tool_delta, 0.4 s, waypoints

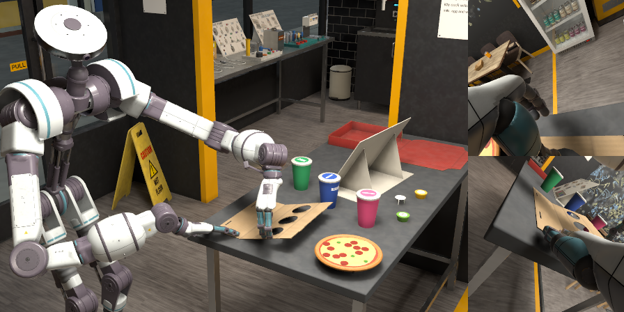R -116 1095 1790, 26 97 -2, 80 -20 57, 35, tips 72 128 92, 38 177 119, 6 189 126. L 99 968 1761, 9 99 9, 19 -11 98, 64, tips 22 -17 153, 30 -99 155, 6 -104 154. Base. Camera 1878, -1 37 93, 100 2 0

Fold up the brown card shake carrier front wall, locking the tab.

R500493513509500499485t501500500i501483516m500495505 L490486494486514471490t500497500i500505500m500510500 B500500500
